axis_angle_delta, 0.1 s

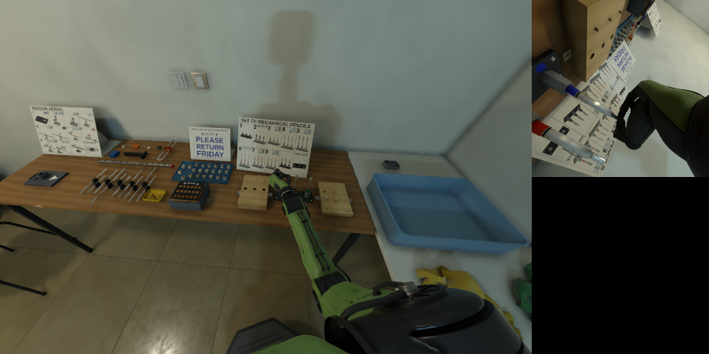R 677 -274 161, 77 -64 -8, 64 77 -2, 0, tips 17 38 106, 20 52 108, 6 45 65, -10 43 58. Base. Head -17 45. Camera 128 -24 737, 67 -20 -71, -29 -96 0

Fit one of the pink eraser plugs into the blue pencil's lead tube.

position: 0.0 0.0 0.3; rotation: -0.20 -0.75 0.63 0.1; thumb: 0.1 1.0 -0.5; index: 0.1 -1.1 -0.7; middle: 0.0 0.0 0.0; ring: 0.0 0.0 -0.1
base: 0.0 0.0 0.0
